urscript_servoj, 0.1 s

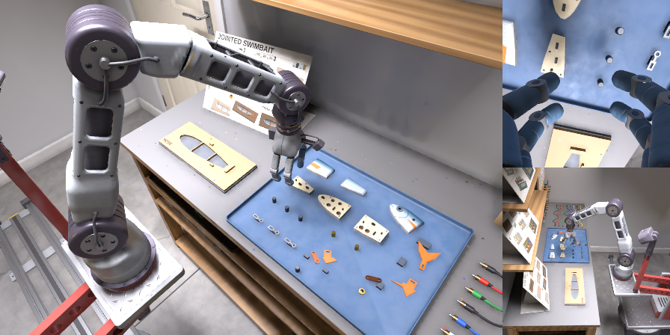R joints 24 18 108 0 54 139, 766 -202 133, 0 0 -100, -95 -30 0, 52, tips 18 -34 147, 18 34 147, -18 34 147, -18 -34 146. Torso joints 303. Base. Camera 290 -616 806, 44 54 -72, 70 -71 -9
servoj([0.4193, 0.3157, 1.8891, -0.0004, 0.9373, 2.4190])
rq_move(151)
set_thumb([0.018, -0.034, 0.147])
set_index([0.018, 0.034, 0.147])
set_middle([-0.018, 0.034, 0.147])
set_ring([-0.018, -0.034, 0.146])
set_torso([0.303])
set_base([0.000, 0.000, 0.0000])

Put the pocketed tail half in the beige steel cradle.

servoj([0.4120, 0.3419, 1.8781, -0.0010, 0.9220, 2.0536])
rq_move(149)
set_index([0.018, 0.035, 0.147])
set_middle([-0.018, 0.035, 0.147])
set_ring([-0.018, -0.035, 0.147])
